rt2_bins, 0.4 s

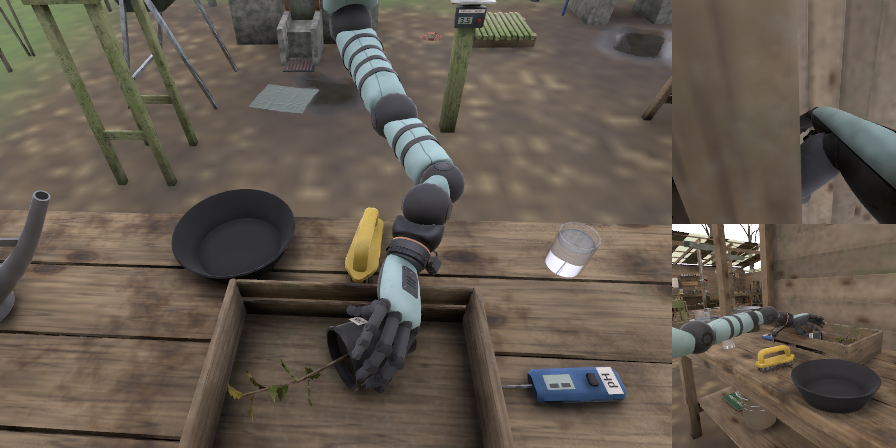R 854 54 85, 43 -68 -59, 90 31 29, 96, tips 16 -30 112, 26 110 123, 5 114 121, -17 113 118, -40 105 101. Base. Camera 1127 55 624, -69 -7 -72, -7 100 -4

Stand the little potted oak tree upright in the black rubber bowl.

0 125 129 126 150 135 149 0 127 127 128 128 128 128 128 128 128 128 128 128 127 130 126 128 128 128
